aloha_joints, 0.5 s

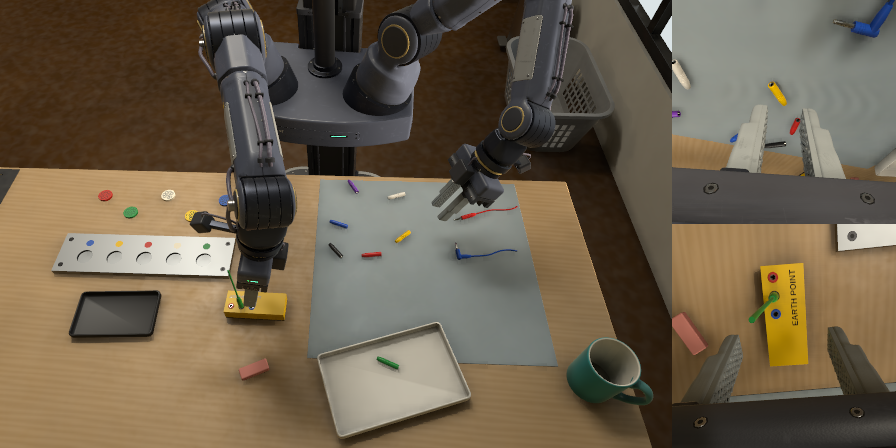R joints -28 73 -22 33 -9 86 107, 639 -31 108, 1 -21 -98, -100 -7 1, 65. L joints 55 25 36 108 -3 46 -93, 425 293 86, 17 -47 -86, 94 34 0, 24. Torso joints 475. Camera 1022 158 825, -58 -7 -81, -12 99 0
[0.965, 0.430, 0.624, 1.883, -0.059, 0.798, -1.618, 0.22, -0.494, 1.275, -0.380, 0.581, -0.165, 1.500, 1.867, 0.59, 0.475]

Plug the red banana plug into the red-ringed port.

[1.244, 0.399, 0.640, 1.915, -0.008, 0.811, -1.832, 0.22, -0.553, 1.505, -0.498, 0.414, -0.289, 1.598, 1.974, 0.59, 0.477]
